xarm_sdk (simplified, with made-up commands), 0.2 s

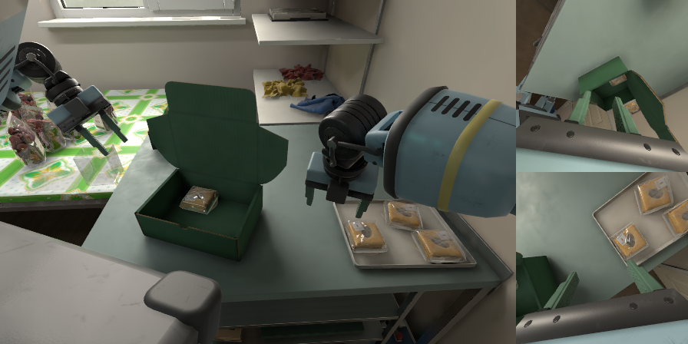R 518 -256 133, 26 -2 -96, -8 -100 0, 87. L 510 260 189, -1 -57 -82, 76 -54 37, 40. Base. Camera 115 -225 503, 76 24 -61, 30 -95 -1
right.set_servo_cartesian([518.0, -256.4, 132.7, 179.8, -15.3, -4.3])
right.set_gripper_position(673)
left.set_servo_cartesian([510.0, 259.7, 189.5, 155.7, 26.0, 43.2])
left.set_gripper_position(310)
base.move(0.0, 0.0, 0.0)

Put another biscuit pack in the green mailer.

right.set_servo_cartesian([549.6, -299.8, 127.3, 179.7, -15.3, -5.3])
left.set_servo_cartesian([510.1, 260.1, 189.6, 155.7, 26.0, 43.2])
